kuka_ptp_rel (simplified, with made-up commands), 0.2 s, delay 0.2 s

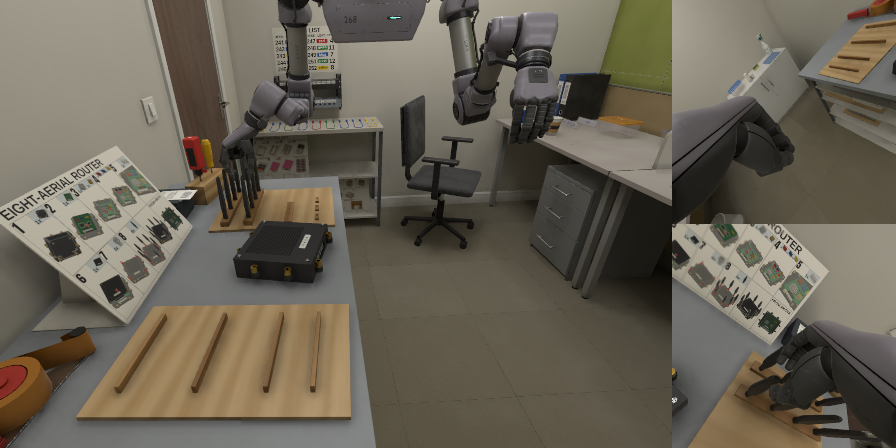R joints -21 3 122 -34 -97 82, 268 -387 1036, 0 0 -100, 7 -100 0, 31, tips 15 24 124, 23 70 125, 5 70 125, -11 40 66, -27 37 60. L joints 8 12 127 19 -97 -3, 468 280 1167, 1 0 -100, -97 25 -1, 0, tips 14 -38 124, 20 -48 125, 5 -49 125, -11 -51 122, -29 -52 109. Torso joints 676. Base. Camera 1220 -70 1366, -88 -4 -47, -3 100 -3

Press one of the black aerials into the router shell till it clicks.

R: PTP_REL {A1 -0.22, A2 -0.38, A3 -5.22, A4 -0.35, A5 4.57, A6 2.94}
R: GRIP(24.8)
R: SET_thumb({thumb_x 0.0, thumb_y -0.8, thumb_z 0.9})
R: SET_index({index_x 0.0, index_y 0.8, index_z 1.0})
R: SET_middle({middle_x 0.0, middle_y 1.0, middle_z 1.0})
R: SET_ring({ring_x 0.0, ring_y 1.0, ring_z 1.0})
R: SET_little({little_x 0.0, little_y 1.0, little_z 1.0})
